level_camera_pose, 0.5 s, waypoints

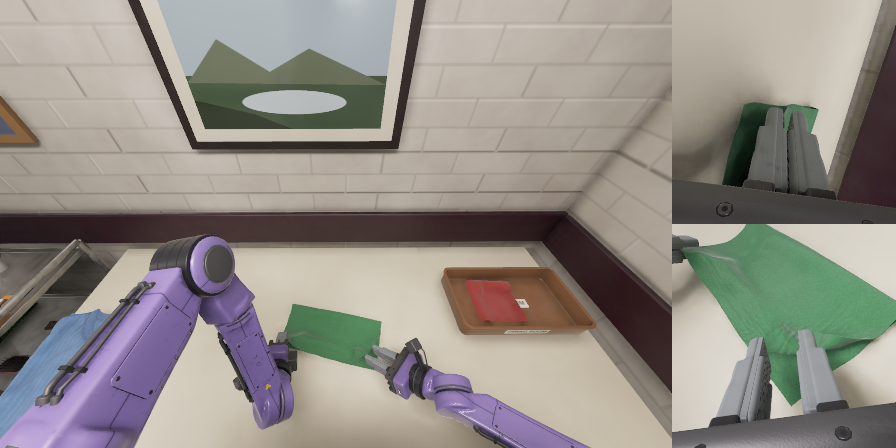R 103 705 233, -67 51 54, 67 10 74, 24. L -156 722 285, -12 55 82, 0 -83 56, 6. Base. Head 0 43. Camera 758, 0 68 73, 100 0 0
R526676308433551554567510574024 L461680321488555582500417556006 B500500500 E500500

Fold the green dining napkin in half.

R531670306433558547569526568024 L461680321488556582500417556001
